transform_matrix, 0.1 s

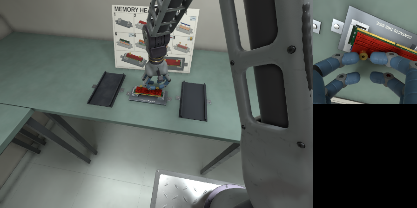R 737 285 40, 0 0 -100, -39 92 0, 16, tips 19 -16 131, 18 16 130, -18 16 131, -18 -16 131. Camera 272 203 546, 58 10 -81, 17 -98 0
matrix: -0.921 -0.390 -0.001 0.737 -0.390 0.921 -0.003 0.285 0.002 -0.002 -1.000 0.040; gripper: 0.016; thumb: 0.019 -0.016 0.131; index: 0.018 0.016 0.130; middle: -0.018 0.016 0.131; ring: -0.018 -0.016 0.131

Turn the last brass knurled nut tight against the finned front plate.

matrix: -0.605 -0.796 0.001 0.731 -0.796 0.605 -0.003 0.291 0.002 -0.003 -1.000 0.040
